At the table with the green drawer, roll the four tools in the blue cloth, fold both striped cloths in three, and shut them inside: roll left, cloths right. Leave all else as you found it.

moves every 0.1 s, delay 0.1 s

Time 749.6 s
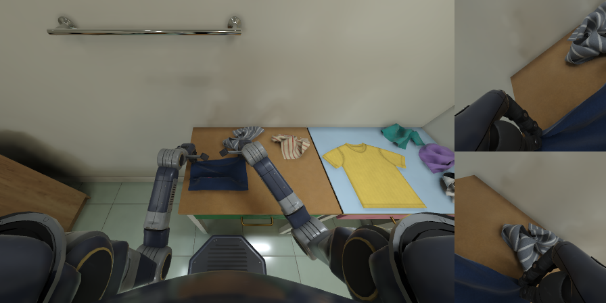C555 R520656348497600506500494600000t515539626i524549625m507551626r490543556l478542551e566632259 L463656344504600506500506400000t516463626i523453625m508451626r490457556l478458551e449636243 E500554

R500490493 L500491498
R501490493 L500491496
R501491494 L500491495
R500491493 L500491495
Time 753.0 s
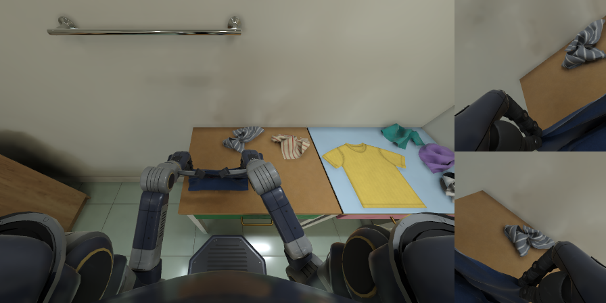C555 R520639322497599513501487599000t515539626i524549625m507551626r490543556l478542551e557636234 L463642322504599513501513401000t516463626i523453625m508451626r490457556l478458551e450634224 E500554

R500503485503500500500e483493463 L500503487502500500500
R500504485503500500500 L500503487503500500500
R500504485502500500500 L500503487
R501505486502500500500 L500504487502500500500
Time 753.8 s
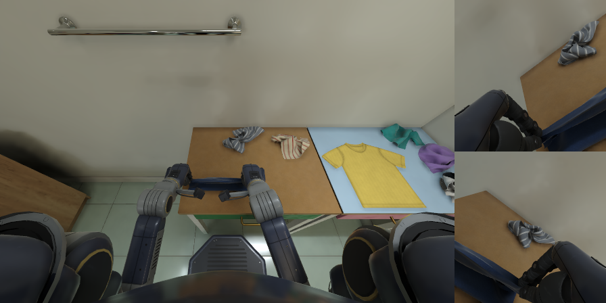C555 R521644310496598520501480598000t515539626i524549625m507551626r490543556l478542551e547627206 L463646312504598519500519402000t516463626i523453625m508451626r490457556l478458551e450627204 E500554

R500511490502500500500 L501510491502499501500
R500511490502500500500 L501509491502499500500
R501511489502500500500 L500509491502500500500
R501511490502500500500 L500509491502500500500
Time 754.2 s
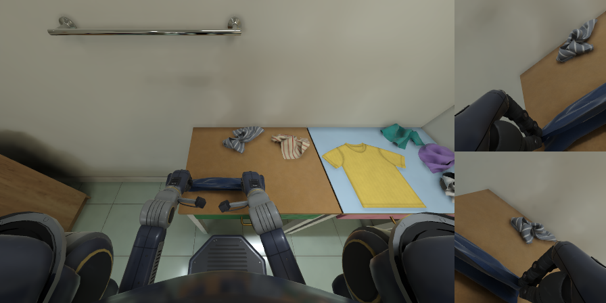C554 R521648306496597523501477597000t515539626i524549625m507551626r490543556l478542551e547621196 L463650309503597522501522403000t516463626i523453625m508451626r490457556l478458551e450622196 E500554

R500510490502500500500 L500509492502500500500
R500508492 L500507493
R500506494501500500500 L500505495501500500500
hold
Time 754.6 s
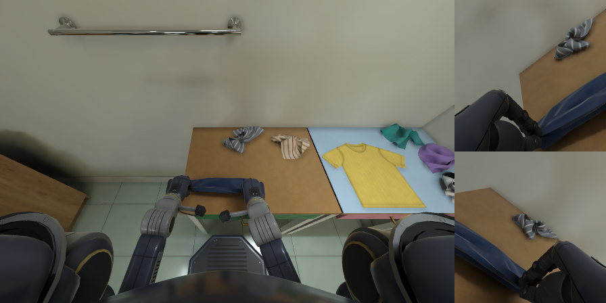C554 R521652302496597525500475597000t515539626i524549625m507551626r490543556l478542551e547616189 L463654306503597525501525403000t516463626i523453625m508451626r490457556l478458551e450617191 E500554

hold
R500500500
hold
hold
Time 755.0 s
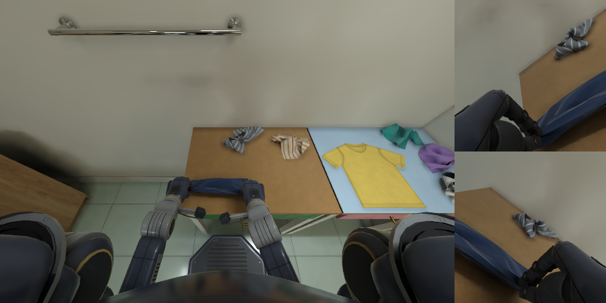C554 R521653301496597526501474597000t515539626i524549625m507551626r490543556l478542551e547615188 L463654305503597526501526403000t516463626i523453625m508451626r490457556l478458551e450616190 E500554

hold
R501500501
hold
hold
hold
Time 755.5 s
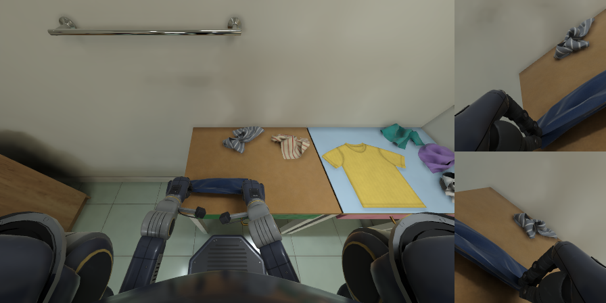C554 R521654301496597526501474597000t515539626i524549625m507551626r490543556l478542551e547615188 L463654305504597526501526403000t516463626i523453625m508451626r490457556l478458551e450616190 E500554

L500500500
hold
hold
R501502499499500500500 L501501500
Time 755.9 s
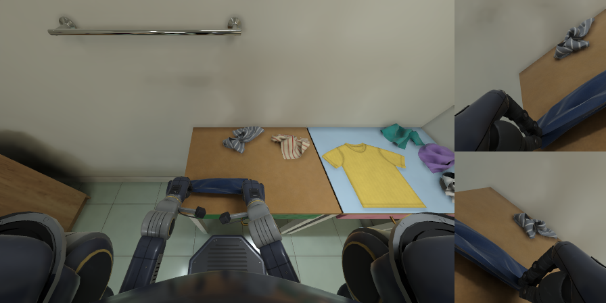C554 R521653301496597526501474597000t515539626i524549625m507551626r490543556l478542551e547615188 L463654305504597526501526403000t516463626i523453625m508451626r490457556l478458551e450616190 E500554

R501504499498500500500 L501503499498500500500
R500505498497500500500 L500505498497500500500
R500507497496500500500 L500506498496500500500
R500508497496500500500 L500507498496500500500
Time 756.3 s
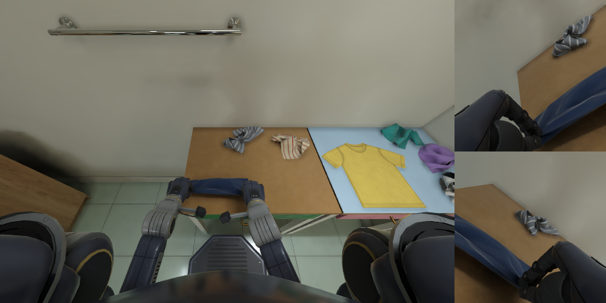C554 R521655301496597522501478597000t515539626i524549625m507551626r490543556l478542551e547616189 L463656305504597522501522403000t516463626i523453625m508451626r490457556l478458551e450617190 E500554

R500508498496500500500 L500507498496501500500
R500508498496500500500 L500506499495501500500
R500508498496500500500 L500507499495500500500
R501508499495500500500 L500507500495500500500
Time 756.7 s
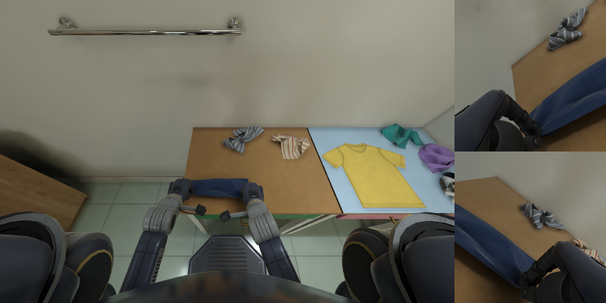C554 R521659299496599516501484599000t515539626i524549625m507551626r490543556l478542551e547617191 L463659304504599516500516401000t516463626i523453625m508451626r490457556l478458551e450619193 E500554

R501508501495500500500 L500507501495500500500
R500508501495500500500 L500507501496500500500
R500508501495500500500 L500506501496500500500
R500506501496500500500 L500506501496500500500
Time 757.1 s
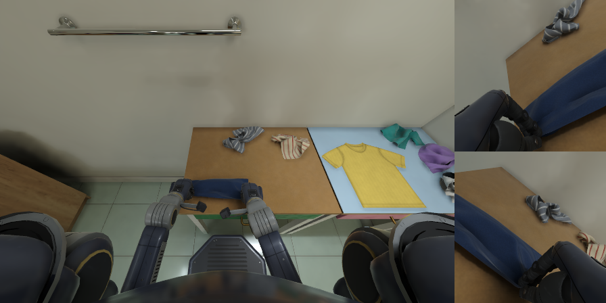C554 R521663299496600509501491600000t515539626i524549625m507551626r490543556l478542551e547620194 L463663304504600509500509400000t516463626i523453625m508451626r490457556l478458551e450622196 E500554

R500504500 L500504501497500501500
R500502500499500500500
L500500499500500500500
hold
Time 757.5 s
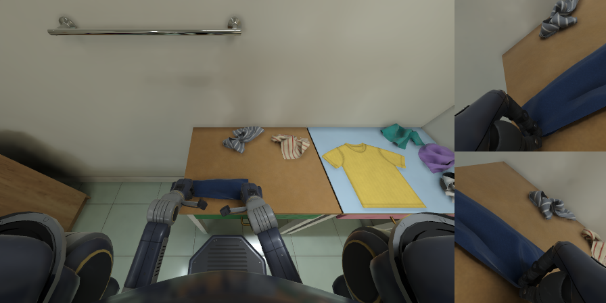C555 R521665299496600505501495600000t515539626i524549625m507551626r490543556l478542551e547621196 L463664304503600505500505400000t516463626i523453625m508451626r490457556l478458551e450623199 E500554

hold
hold
hold
R501500498t500511496i499496498m499496497r500500501l500500501 L500500499t500489496i500501499m498505497r500500501l500500501
R501500497t500502498i499504500m500503499r500500503l500500503 L500500498499500500500t500497497i501493501m499496498r500501502l501502504
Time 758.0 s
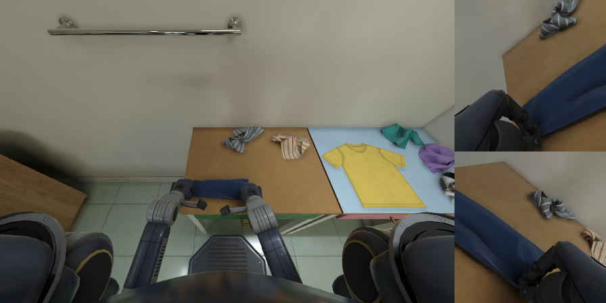C554 R521665299496600505501495600000t515539626i524549625m507551626r490543556l478542551e547622196 L463664304503600505500505400000t516463626i523453625m508451626r490457556l478458551e450623199 E500554

R500500497499499500500t500494498i500512501m500511499r500498508l501498506 L500500496t499505499i500490500m499488499r500502506l501503507
R500500496t500492499i500510500m500512500r500498506l501498507 L500500495499500500500t499508499i500484501m499487499r500502508l500501504
R500500496499500500500t500491500i500511499r500499503 L500500494t499509500i500489500m499490500r500501507l500500502
R500500495t500495500r500500502l500499503 L500500494499500500500t500504500l500500502
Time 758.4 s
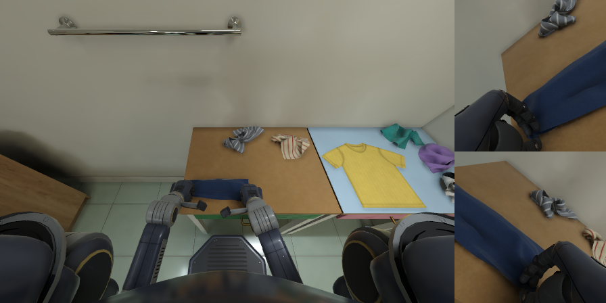C554 R521665298496600504500496600011t515533624i524558626m506561625r490541563l479540558e547621195 L463664302503600504500504400013t515467624i524439625m506439625r490460563l478460556e450623198 E500554

R500500495499500500500r500500502 L500501495i500499500r500500502
R500500495498500500500 L500501495499500500500
R500500495r500500502 L501501495l500500501
R500500496499500500500 L501501494499500500500
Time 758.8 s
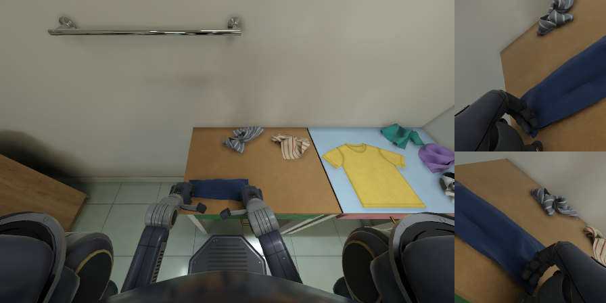C554 R521665296496600502500498600018t515530624i524563625m506563626r490541565l479539560e547620194 L463665300503600502500502400018t515470624i524436625m506436625r490460566l478461558e450622196 E500554

R500500496499500500500 L500500494498500500500l501500501
R500500496499500500500 L500500495
R500500496 L500500497
R500500497499500500500 L500500497
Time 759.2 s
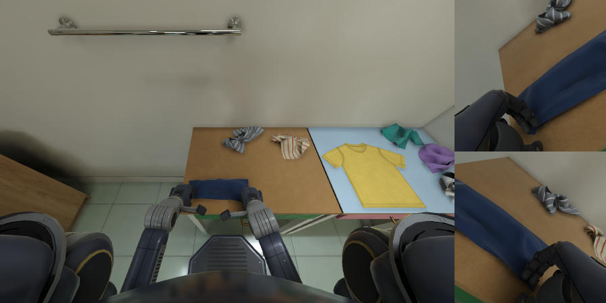C554 R521665294497600501500499600018t515530624i524563625m506563626r490541566l479539560e547619193 L463665298503600500500500400018t515470624i524436625m506436625r490460566l479461559e450620195 E500554

L500500498499500500500
hold
hold
hold
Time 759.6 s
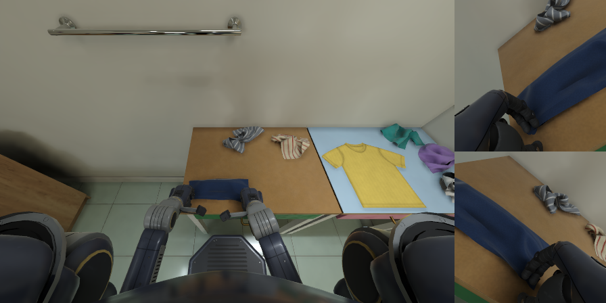C554 R521665294497600500500500600018t515530624i524563625m506563626r490541566l479539560e547619193 L463665297504600500500500400018t515470624i524436625m506436625r490460566l479461559e450620194 E500554

R501500498 L500500498
R501500497 L500500496
R500500495499500500500 L500500494499500500500
R500500494498500500500 L500500493498500500500
R500500494498500500500 L501500493498501500500
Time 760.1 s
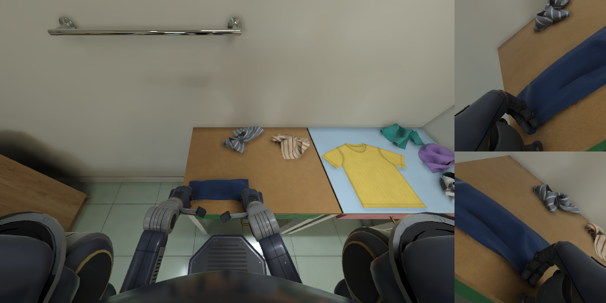C554 R521665292496600499500501600018t515530624i524563625m506563626r490541566l479539560e547618192 L463665296504600499500499400018t515470624i524436626m506436625r490460566l479461559e449619193 E500554

R500500494498500500500 L501500493
R500500494 L500500493498500500500
R500500494499500500500 L500500493
R500500495498500500500 L500500494499500500500
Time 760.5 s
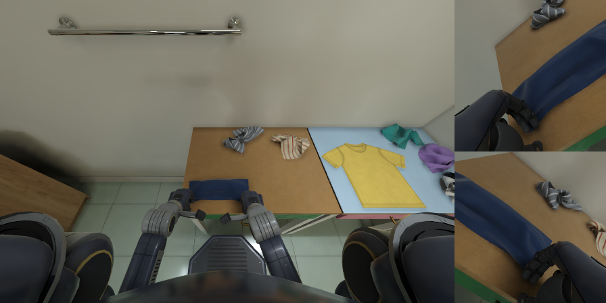C554 R521665290496600497500503600018t515530624i524563625m506563626r490541566l479539560e547617191 L463665292504600496500496400018t515470624i524436626m506436625r490460566l479461559e449618191 E500554

R500500497 L500500496499500500500
hold
hold
hold
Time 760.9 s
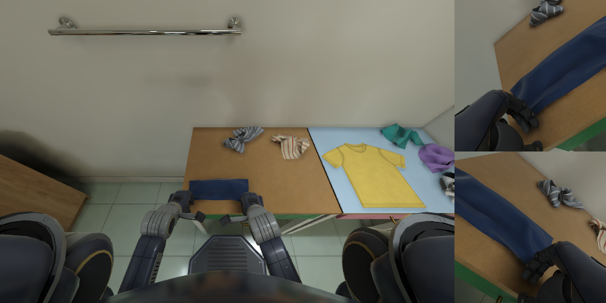C554 R521665288496600495500505600018t515530624i524563625m506563626r490541566l479539560e547617190 L463665291504600495500495400018t515470624i524436626m506436625r490460566l479461559e449617190 E500554

hold
R501494500 L500494500499500500500
R501487501499500500500 L500488501
R502480503498500500500 L499481502498500500500
R505475506497500500500 L499476505497500500500
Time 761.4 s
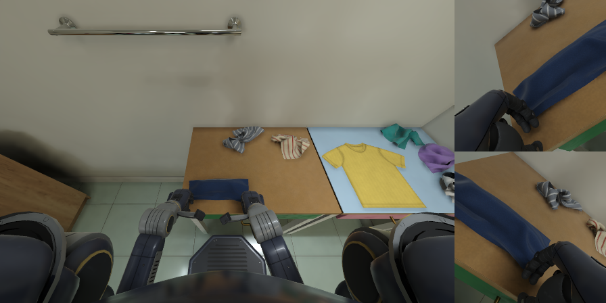C554 R521661289496600494500506600018t515530624i524563625m506563626r490541566l479539560e547617191 L463662291504600493500493400018t515470624i524436625m506436625r490460566l479461559e449618191 E500554

R508475512497499500500 L499476510
R511478518498499500500 L499477514498500500500
R512480520498500500500 L499478518
R512480521 L499479520498500500500
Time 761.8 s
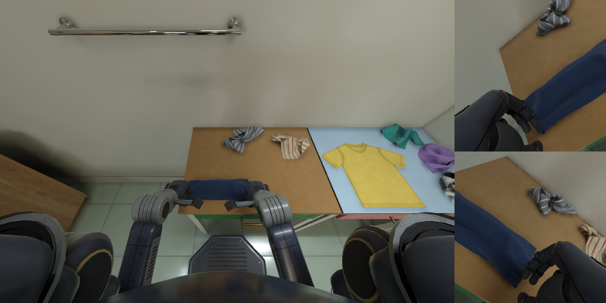C554 R525651295497599491500509600018t515530624i524563625m506563626r490541566l479539560e546625202 L462651296504599491500491400018t515470624i524436625m506436625r490460566l479461559e450625201 E500554

R513480521499500500500 L499479519
R513480521498500500500 L499479519499500500500
R513480521 L499479519499500500500
R513480520499500500500 L499479519498500500500
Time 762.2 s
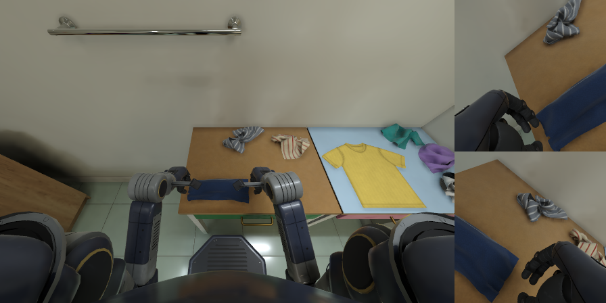C555 R531642304497599488500512599018t515530624i524563625m506563626r490541566l479539560e551634222 L462642304504599489500489401018t515470624i524436625m506436625r490460566l479461559e450633221 E500554

R512480520499500500500 L499479519
R512481519499500500500 L498480518499500500500
R509485514499500500500 L499484513
R506489509 L499489508
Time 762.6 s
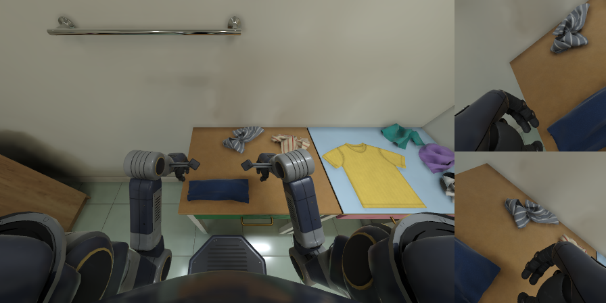C555 R536633312497599487500513599018t515530624i524563625m506563626r490541566l479539560e561635244 L461633313504599486500486401018t515470624i524436625m506436625r490460566l479461559e449636241 E500554

R503494504 L500494503
L500498500
hold
hold
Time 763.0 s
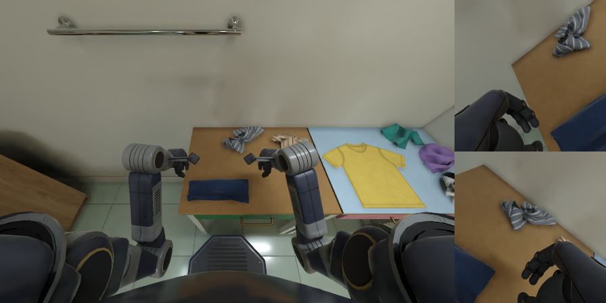C555 R537631314497599486500514599018t515530624i524563625m506563626r490541566l479539560e564634250 L461631314504599486500486401018t515470624i524436625m506436625r490460566l479461559e449635247 E500554

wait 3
R499499498
L500500498
hold
hold
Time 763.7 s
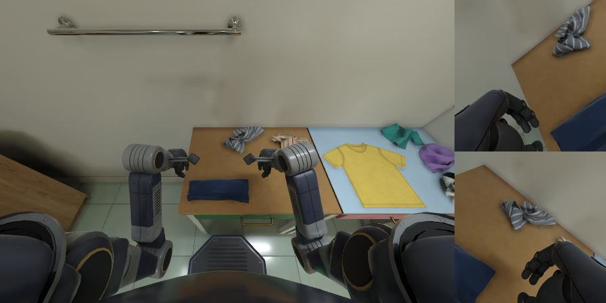C555 R537631314497599486500514599018t515530624i524563625m506563626r490541566l479539560e564634250 L461631314504599486500486401018t515470624i524436625m506436625r490460566l479461559e449635247 E500554

hold
Lt500501501i500498501
Lt500510502i500488502m500494502r500501505l500501501
Lt500525502i499475502m500480503r499499525l501503513
Lt500535499i498465498m499466501r496473550l499491537
Lt500532497i497473498m498466499r497442548l495459546
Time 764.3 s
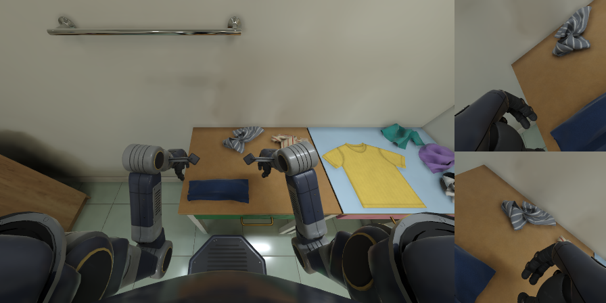C555 R537631314497599486500514599018t515530624i524563625m506563626r490541566l479539560e564634250 L461631314504599486500486401051t515486627i524417628m506423628r490462584l480464568e449635247 E500554

Li498483496m498477497r499442527l491439529
Lm499490498r501466506l494447505
Lr501485498l499475495
Lr500491499l501492496
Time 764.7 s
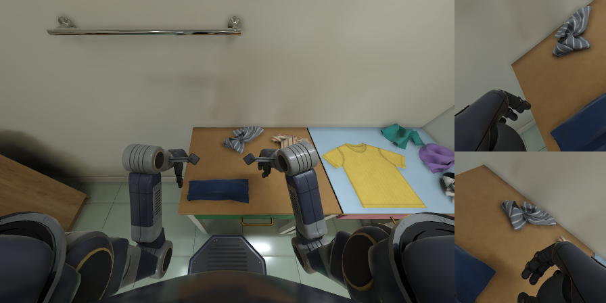C555 R537631314497599486500514599018t515530624i524563625m506563626r490541566l479539560e564634250 L461631314504599486500486401096t515511623i521398625m504394625r488401623l472402606e449635247 E500554

R502500499 L502501500t500488501i500506500m500508500r500506499l500505502
R505500500 L506502500t500485501i500509500m500512500r500511499l499504503
R510499502 L511505499i500510500m500512500l500507504
R515499503 L517508499502500501500i500502499m500505500r500504500
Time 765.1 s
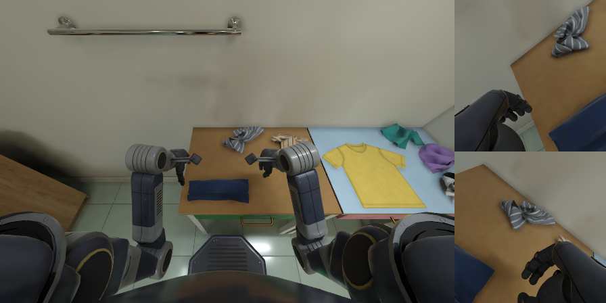C555 R539632314497599486500514599018t515530624i524563625m506563626r490541566l479539560e564634250 L463632314504599486500486401080t515499624i521406626m504403625r488406621l472404606e449635247 E500554

R517500504501500500500 L521509499i500502500m500505500r500502500
R518500504 L522509499502500500500
R518499504501500500500 L522509500503500500500i500502500
R518499504 L521510500503500501500
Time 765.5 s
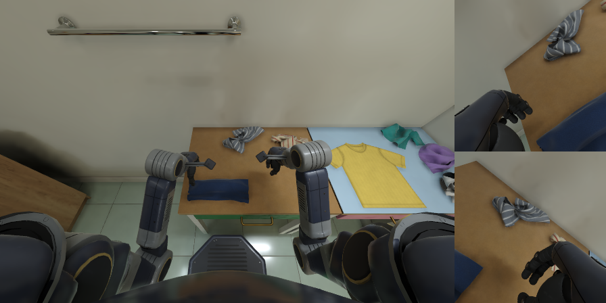C555 R546631317497599487499513599018t515530624i524563625m506563626r490541566l479539560e565635249 L472636314503599489500489401073t515497624i521409626m504409625r488409621l473408608e449636243 E500554

R518500504 L521511499
R518500504501500500500 L521511499502500500500
R518499504 L519512499503500500500
R517499504501500500500e507499501 L516516499504500501500
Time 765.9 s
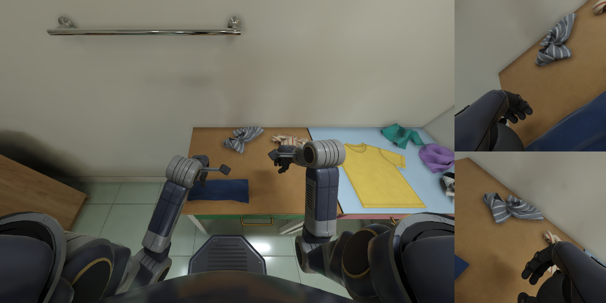C555 R554632319496599488499512599018t515530624i524563625m506563626r490541566l479539560e565634248 L481641315502600493500493400072t515497624i521410625m504410625r488409621l473408608e448636240 E500554

R517500504 L513518499504500501500
R517500503 L512519498504500500500
R515499503501500500500 L510517498503500500500
R511499502 L507513499502500500500
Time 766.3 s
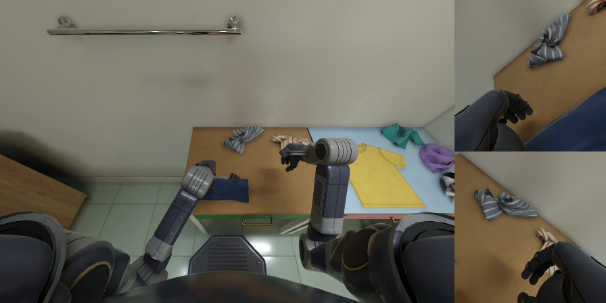C555 R562632321496599489499511599018t515530624i524563625m506563626r490541566l479539560e568634249 L487650315500600498500498400072t515497624i521410625m504410625r488409621l473408608e447636234 E500554

R506499501 L504507499502500500500
L502502499
L500500499
hold
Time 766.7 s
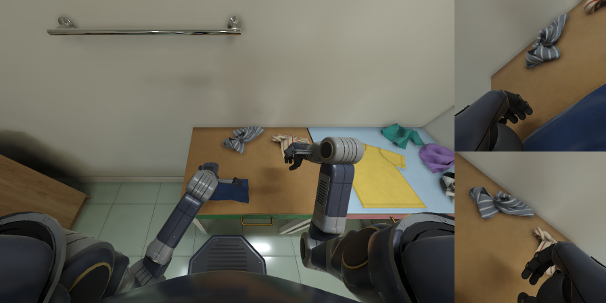C555 R564631322496599489499511599018t515530624i524563625m506563626r490541566l479539560e569634249 L489652315500600500500500400072t515497624i521410625m504410625r488409621l473408608e446635232 E500554

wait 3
L499499500
hold
L499499499
hold
hold
L500502499
L500505499
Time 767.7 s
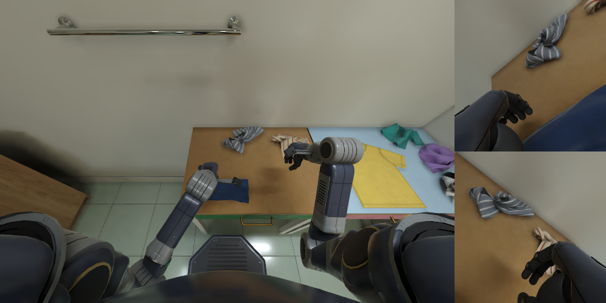C555 R564631322496599489499511599018t515530624i524563625m506563626r490541566l479539560e569634249 L489652315500600500500500400072t515497624i521410625m504410625r488409621l473408608e446635232 E500554

L499508499
L499510499
L499511499
L499511499
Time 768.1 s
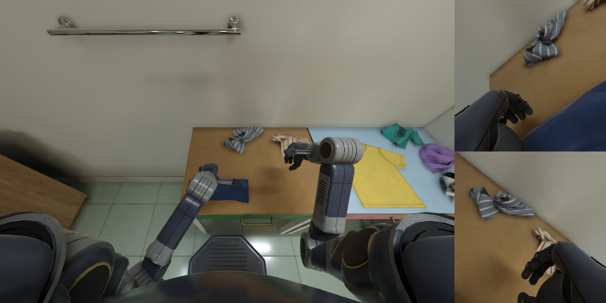C555 R564631322496599489499511599018t515530624i524563625m506563626r490541566l479539560e569634249 L489656315500600500500500400072t515497624i521410625m504410625r488409621l473408608e445635230 E500554

L500511499
L500511499500500500500
L500511499
L500510500
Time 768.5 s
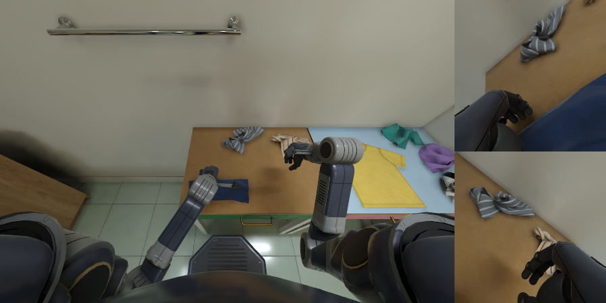C555 R564631322496599489499511599018t515530624i524563625m506563626r490541566l479539560e569634249 L489661315500600500500500400072t515497624i521410625m504410625r488409621l473408608e445635228 E500554

L499508499
L499505499
L500503499
hold
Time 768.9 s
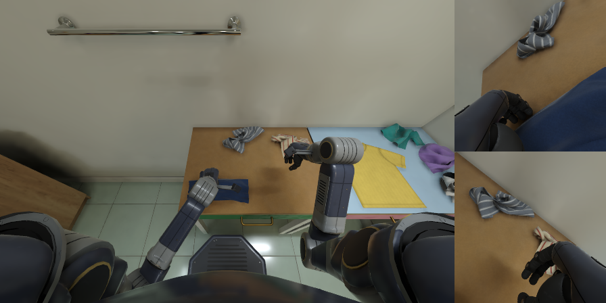C555 R564631322496599489499511599018t515530624i524563625m506563626r490541566l479539560e569634249 L489665315500600500500500400072t515497624i521410625m504410625r488409621l473408608e445634226 E500554

hold
hold
Lt500491500i500508500m500508500r499509500l500507501
Lt500487500i500512500m500512500r499512500l500511501
Lt500488500i500512500m500512500r500512500l500513500
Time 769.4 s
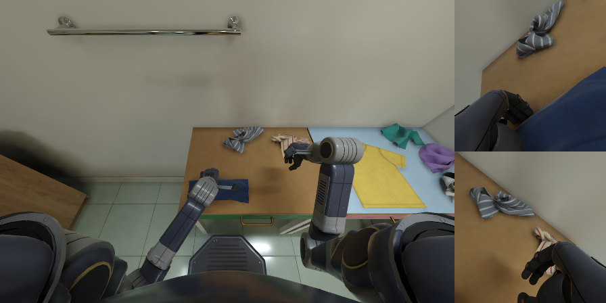C555 R564631322496599489499511599018t515530624i524563625m506563626r490541566l479539560e569634249 L489665315500600500500500400068t515495624i521412625m504412625r488411621l473410609e445634226 E500554

Lt500489500i500512500m500512500r500512500l500511500
Lt500490500i500512500m500511500r500511500l500510500
Lt500502500i500506500m500506500r500505500l500505500
Lt500497499i500502499m500501499r500504500l500503500
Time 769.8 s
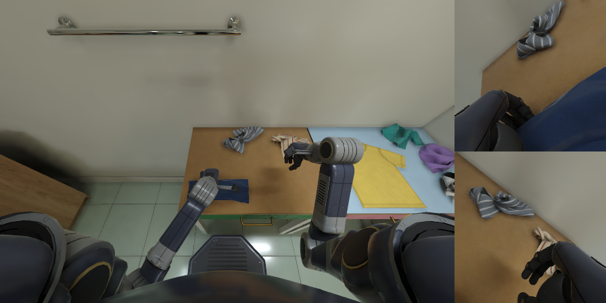C555 R564631322496599489499511599018t515530624i524563625m506563626r490541566l479539560e569634249 L489665315500600500500500400047t515487625i521425626m504425626r487426622l473426609e445634226 E500554

Lt500491499i500503499m500502499r500501500l500502500
hold
hold
hold
hold
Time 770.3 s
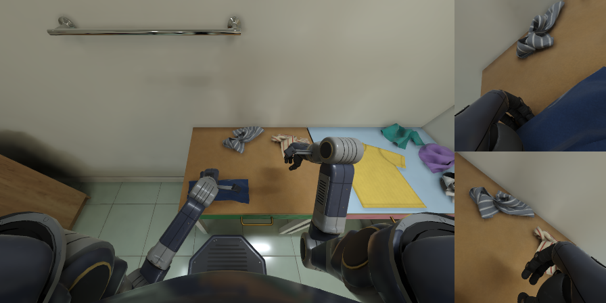C555 R564631322496599489499511599018t515530624i524563625m506563626r490541566l479539560e569634249 L489665315500600500500500400048t515489624i521425625m504426625r487428622l472430609e445634226 E500554

hold
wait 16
L499497500
L499494500
L500491500
